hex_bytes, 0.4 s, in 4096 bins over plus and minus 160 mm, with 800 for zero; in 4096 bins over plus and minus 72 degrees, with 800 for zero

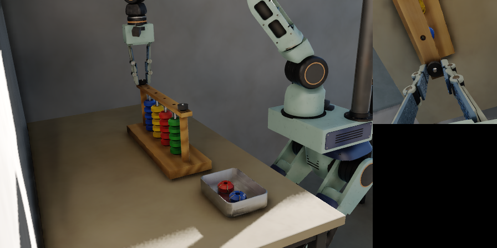R -168 277 1267, 0 100 1, -95 0 -32, 28. Base. Camera 484, -2 34 94, 100 5 0

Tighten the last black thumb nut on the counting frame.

8087FB803806801C7CFF3800800800
